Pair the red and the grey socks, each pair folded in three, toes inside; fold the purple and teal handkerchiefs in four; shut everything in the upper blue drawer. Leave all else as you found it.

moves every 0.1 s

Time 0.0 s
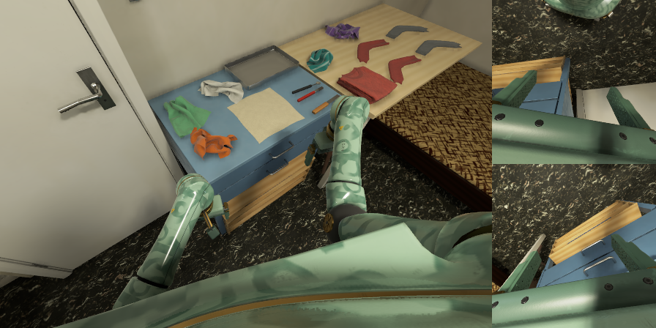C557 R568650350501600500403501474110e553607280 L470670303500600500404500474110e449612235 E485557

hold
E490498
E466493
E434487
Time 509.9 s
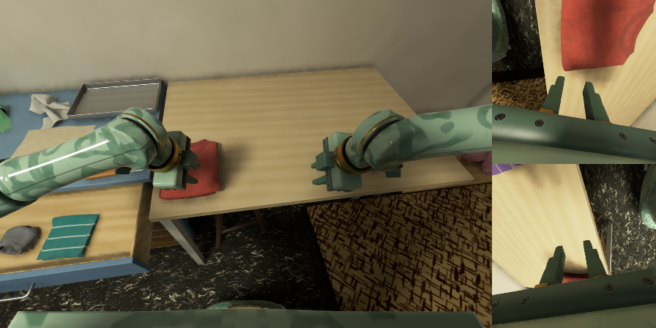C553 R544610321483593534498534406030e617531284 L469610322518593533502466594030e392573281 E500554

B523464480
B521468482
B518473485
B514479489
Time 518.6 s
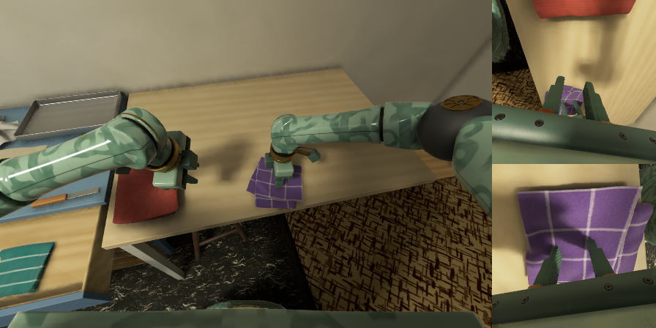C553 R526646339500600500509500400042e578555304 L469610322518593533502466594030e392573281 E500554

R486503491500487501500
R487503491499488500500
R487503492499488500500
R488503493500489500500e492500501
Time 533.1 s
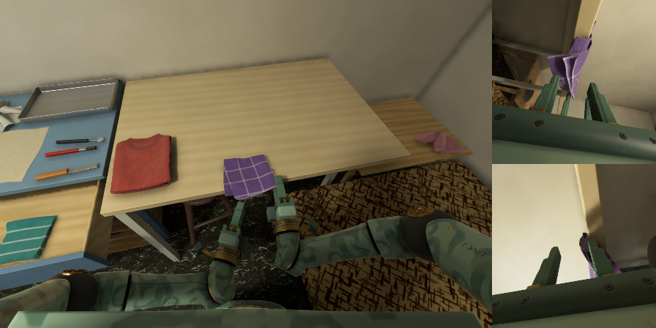C553 R525640336491495599499600505044e584594279 L499649318527501596500400501044e423609256 E500554

L516496512501504501504
L517496513501503500500
L516496512501503500500
L511497511
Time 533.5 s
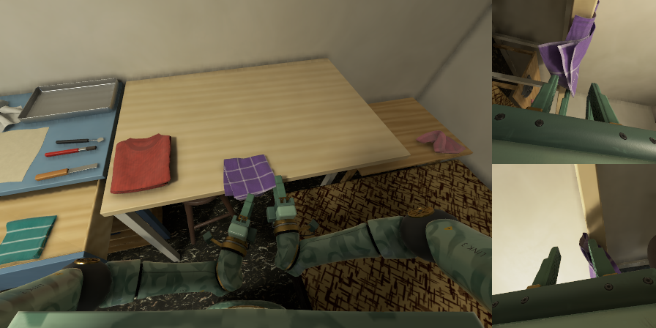C553 R525640336491495599499600505044e584594279 L506647324532500595500400500048e428608260 E500554

L506499510500501500500e506497510
Re499498503 L504499510
L503499510
L503499511
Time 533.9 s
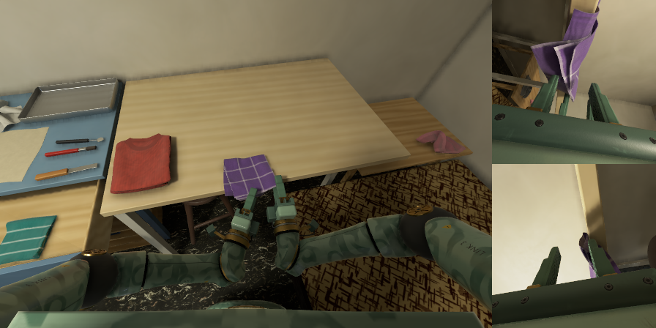C553 R525640336491495599499600505044e583594279 L508647328532500595500400500048e430607264 E500554

L504499510
L504499510
L503499509
L502499506
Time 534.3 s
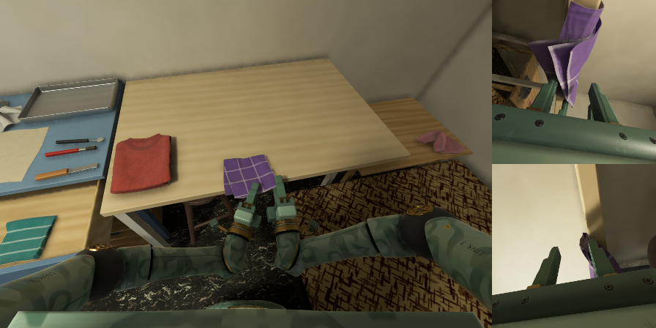C553 R525640336491495599499600505044e583594279 L509646333532500595500400500048e433607266 E500554

hold
hold
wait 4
L500498499
L499496498
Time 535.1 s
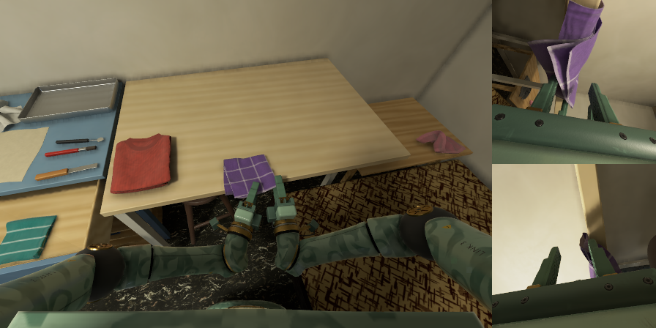C553 R525640335491495599499600505044e583594279 L509646333532500595500400500048e433606266 E500554

L499495498
L500495498
L499495498
L499494497
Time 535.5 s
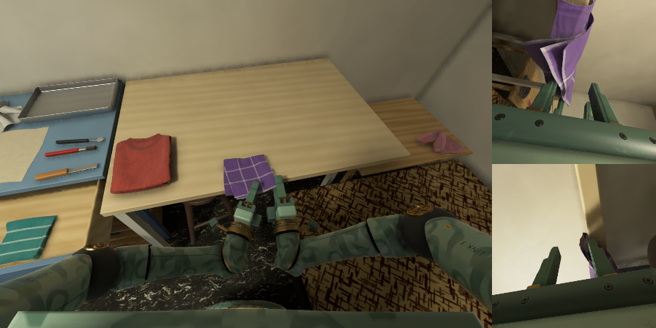C553 R525640336491495599499600505044e583594279 L509644332532500595500400500048e431606266 E500554

L499493497
L499494497
L500493498
L500491499
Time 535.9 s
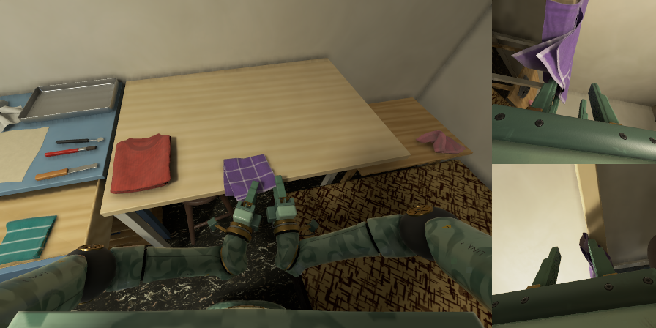C553 R525640336491495599499600505044e583594279 L509641331532500595500400500048e429606266 E500554

L499490500
L500490499
L500494499
hold
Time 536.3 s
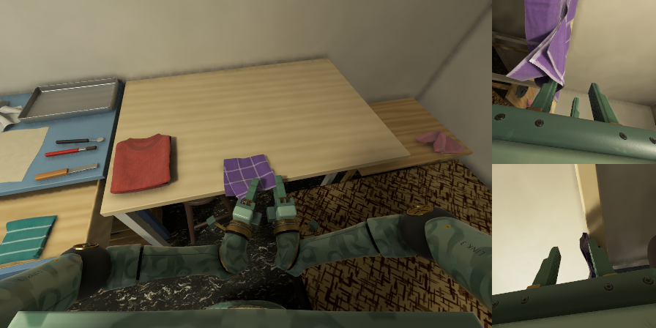C553 R525640336491495599499600505044e583594279 L508638331532500595500400500048e427606266 E500554

hold
hold
L500503499500500500482
L500507500500500500466
L500508500
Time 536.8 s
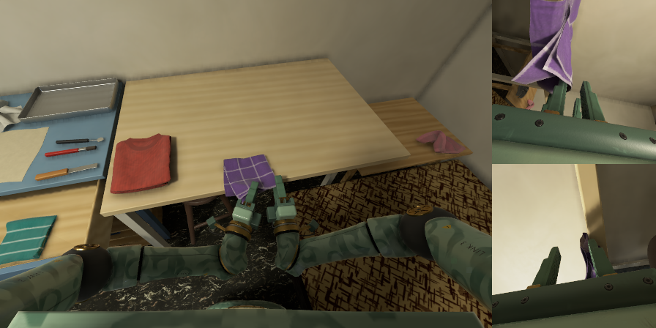C553 R525640336491495599499600505044e583594279 L508639331532500595500400500014e428606266 E500554

L501507499500500500486
L500506499
L500505500
hold
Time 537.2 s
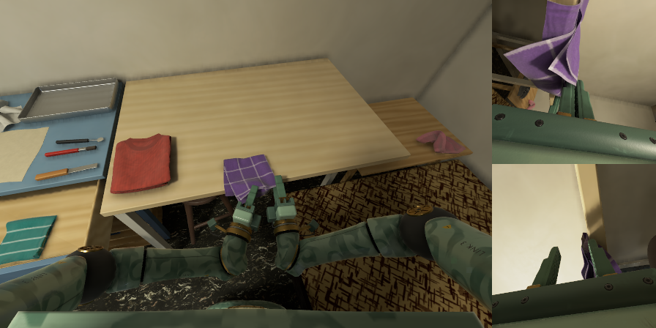C553 R525640336491495599499600505044e583594279 L508642331532500595500400500002e430606265 E500554

hold
hold
hold
R501500498
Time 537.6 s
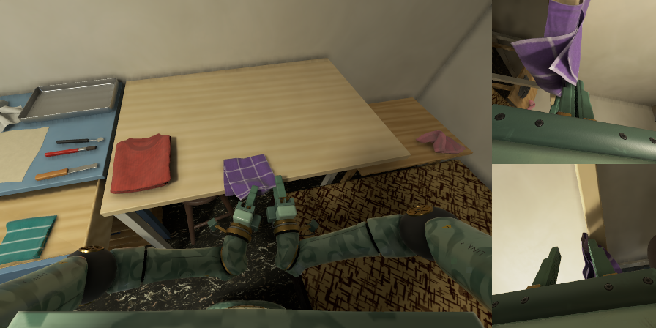C553 R525640336491495599499600505044e583594279 L509642331532500595500400500002e430606265 E500554

R502500496
R502499496
R502499496
R502499496
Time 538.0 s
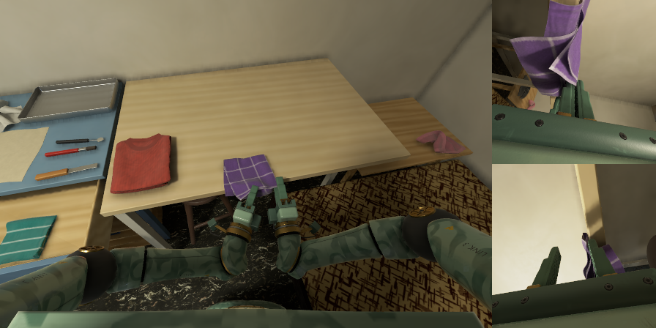C553 R526640334491495599499600505044e584594278 L508642331532500595500400500002e430606265 E500554

R502500496
hold
hold
hold
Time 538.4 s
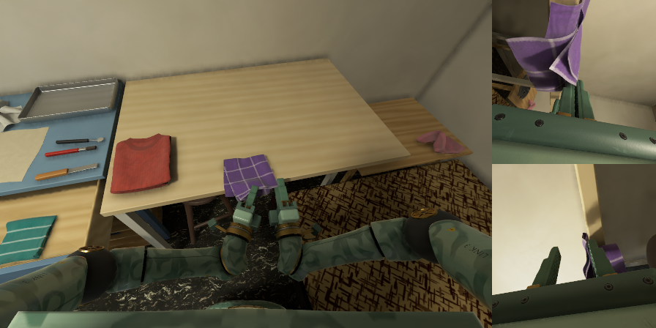C553 R527640333491495599499600505044e585594278 L508642331532500595500400500002e430606265 E500554

R500499499
hold
hold
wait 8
R499499499 L500496500
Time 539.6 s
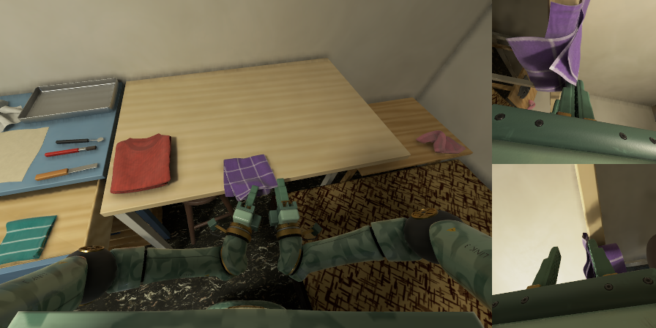C553 R527640333491495599499600505044e585594278 L508642331532500595500400500002e430606265 E500554

R498498498 L500492500e496497504
R498498497 L500490500e495496505
R498498497 L500490500
R498498497 L500490500
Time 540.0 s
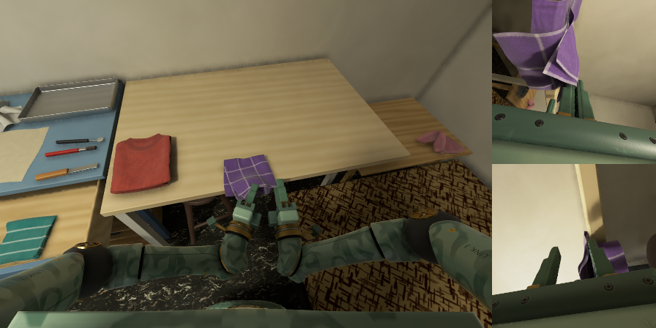C553 R526639332491495599499600505044e585595278 L508639331532500595500400500002e428605267 E500554

R498498497 L500490500
R499498498
R500499499 L500498500
hold
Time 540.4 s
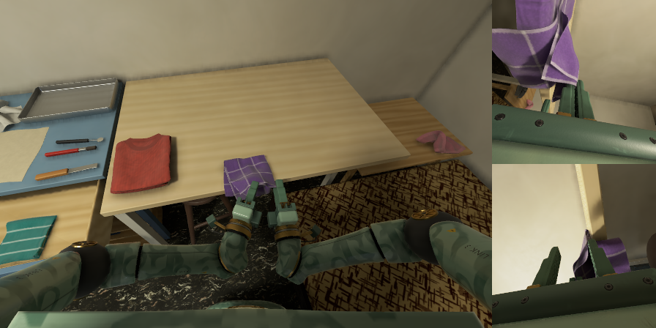C553 R525639331491495599499600505044e585595278 L508636331532500595500400500002e427605267 E500554

hold
R498499497499498500500 L499497500500502500500
R496498495498496499500 L499494500500503500500
R495497495498495499500 L499493500500504500500
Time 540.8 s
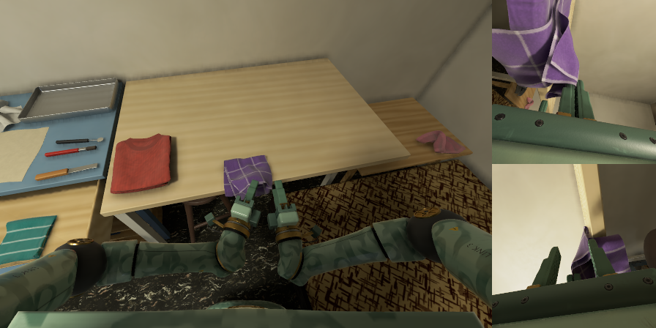C553 R524638330487497599499600503044e586594278 L508635331535500594500400500002e425604268 E500554

R495497495498495499500 L499493499500504500500
R495497494498496500500 L498493499500504500500
R496497495498496500500 L499494500500504500500
R497498497
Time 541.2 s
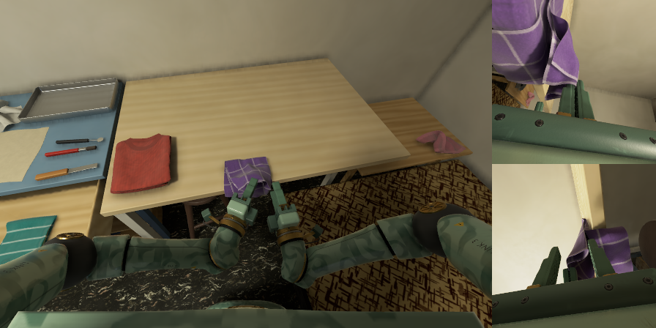C553 R522637328481500598500600500044e588592280 L508632331540500592500400500002e421602270 E500554

L500499500
hold
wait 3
L500499500
R498498500500499500500 L500496502
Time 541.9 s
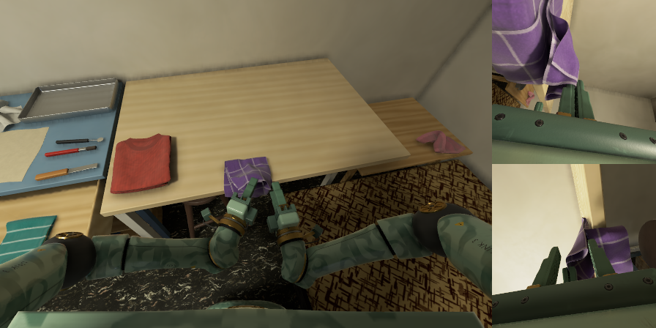C553 R522637328481500598500600500044e588591280 L508632331540500592500400500002e421602270 E500554

R496496501500498500500 L499493504
R496496501500497500500 L499492505
R496496501 L498492505
R496496501500498500500 L498492505
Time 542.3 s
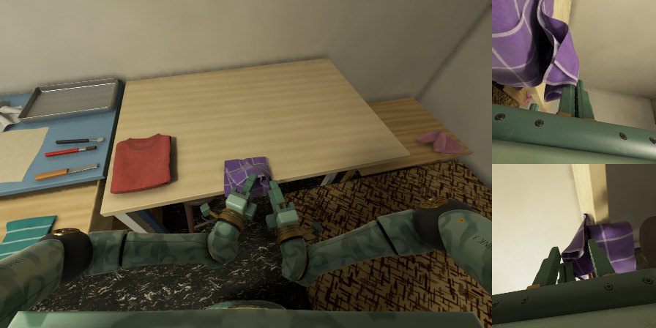C553 R520636328477500597500600500044e588590281 L507628333540500592500400500002e420600272 E500554

R495496501500498500500 L498493505
Re498496505 L499495503
R499499500500499500500 L500498501
hold
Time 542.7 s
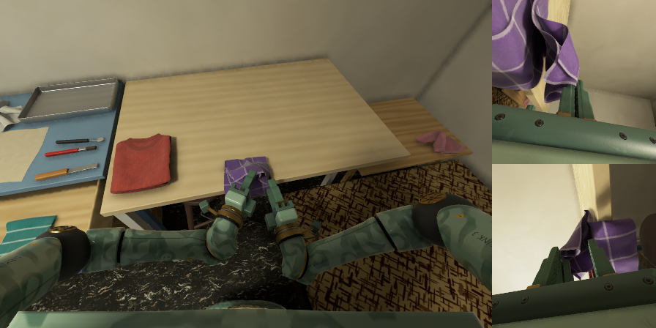C553 R519635329475500597500600500044e588589283 L507627335540500592500400500002e419600272 E500554

hold
hold
R497497499500498500507
R494494498500496500514
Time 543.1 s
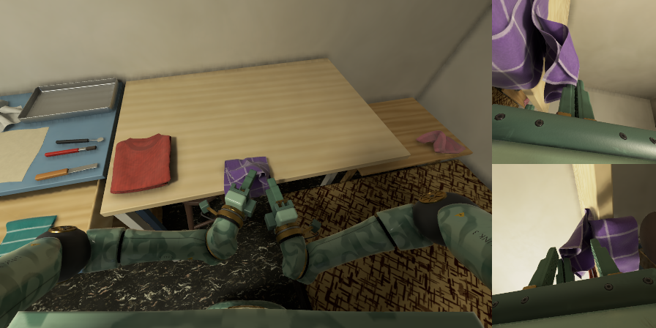C553 R518634328473500596500600500058e588588283 L507627335540500592500400500002e419600272 E500554

R493493498500496500500
R493494499500496500500
R495496503
R496498507
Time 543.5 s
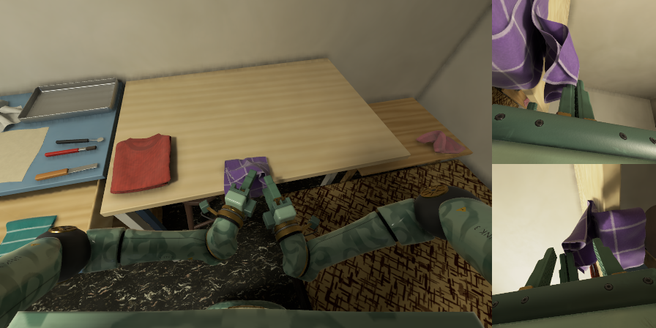C553 R516632329469500595500600500058e588586285 L507627335540500592500400500002e419600272 E500554

R496499509
R497499509
R497499509
R497499508
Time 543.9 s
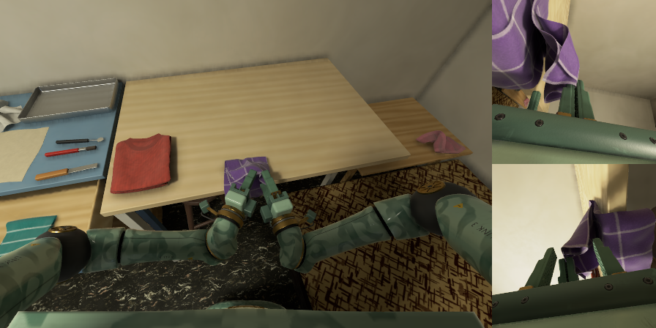C553 R514632333469500595500600500058e586585287 L507627335540500592500400500002e419600272 E500554

R499496505
R501493502
R504493500
R507494501
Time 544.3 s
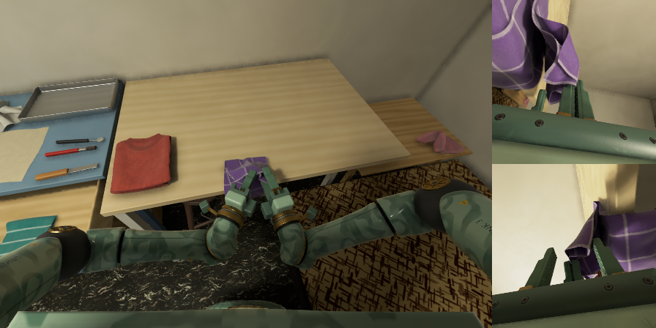C553 R515629334469500595500600500058e587584288 L507627335540500592500400500002e419600272 E500554

R508495501e506492503
R508496501
R507494501
R506492500
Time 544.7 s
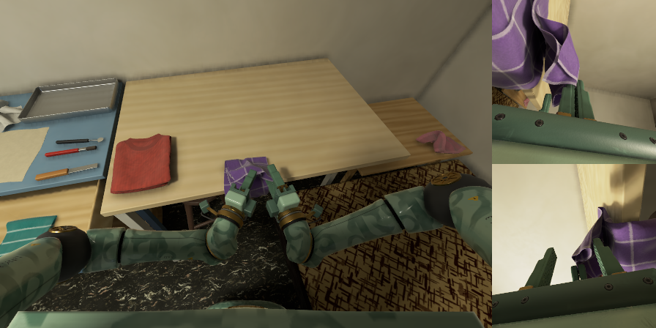C553 R519627335469500595500600500058e590581288 L507627335540500592500400500002e419600272 E500554

R506491500
R506491501
R504491501
R503491501
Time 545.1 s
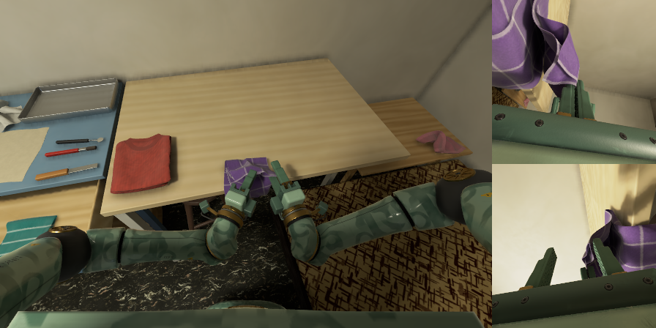C553 R521623335469500595500600500058e593578289 L507627335540500592500400500002e419600272 E500554

R502490500
R502490500
hold
hold
